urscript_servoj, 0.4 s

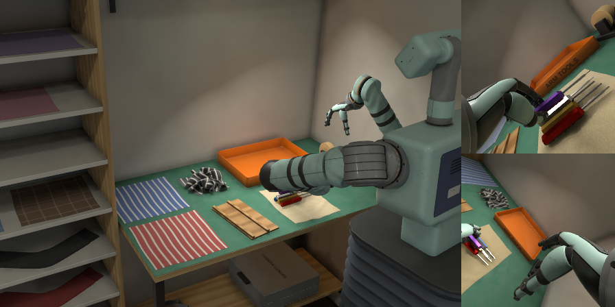R joints 45 19 -9 116 81 -153 93, 505 -168 282, 0 0 -100, 100 0 0, 81, tips 13 -10 103, 18 89 104, 3 90 105. L joints 66 23 -92 85 17 -79 132, 548 -7 60, 43 -9 -90, -90 5 -44, 11, tips 11 -28 104, 17 -51 105, 4 -53 105. Torso joints 279. Base. Camera -649 1158 1013, 72 -53 -44, -59 -81 2
servoj([0.7895, 0.3389, -0.1657, 2.0304, 1.4122, -2.6716, 1.6219]) # right
rq_move(0) # right
set_thumb([0.013, -0.010, 0.103]) # right
set_index([0.018, 0.089, 0.104]) # right
set_middle([0.003, 0.090, 0.105]) # right
servoj([1.1549, 0.4095, -1.6018, 1.4794, 0.2955, -1.3715, 2.3112]) # left
rq_move(219) # left
set_thumb([0.011, -0.028, 0.104]) # left
set_index([0.017, -0.051, 0.105]) # left
set_middle([0.004, -0.053, 0.105]) # left
set_torso([0.279])
set_base([0.000, 0.000, 0.0000])

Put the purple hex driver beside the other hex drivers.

servoj([0.7891, 0.3389, -0.1657, 2.0305, 1.4121, -2.6708, 1.6216]) # right
servoj([1.1307, 0.3836, -1.6141, 1.4277, 0.2488, -1.3293, 2.3223]) # left
rq_move(255) # left
set_thumb([0.013, -0.044, 0.098]) # left
set_index([0.017, -0.042, 0.101]) # left
set_middle([0.004, -0.045, 0.102]) # left
